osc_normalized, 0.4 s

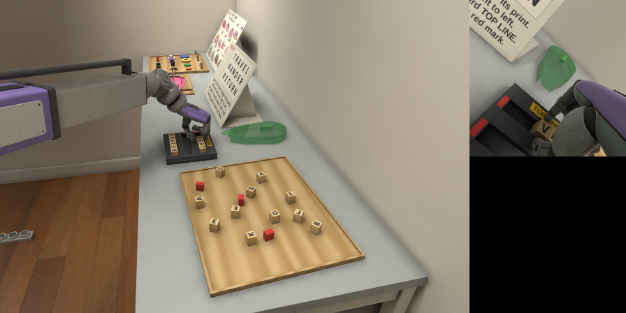R 766 383 860, 1 -2 -100, 95 -31 2, 11, tips 16 26 122, 15 70 123, 7 34 76, -8 30 69, -18 30 60. Base. Camera 329 -473 1385, 47 70 -53, 83 -55 1

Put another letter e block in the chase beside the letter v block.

[-0.028, -0.088, 0.164, -0.003, 0.002, 0.088, 0.71, -0.007, -0.003, 0.000, 0.002, -0.007, 0.001, -0.003, 0.001, 0.039, -0.006, 0.004, 0.035, -0.001, 0.010, 0.030, 0.000, 0.000, 0.000]
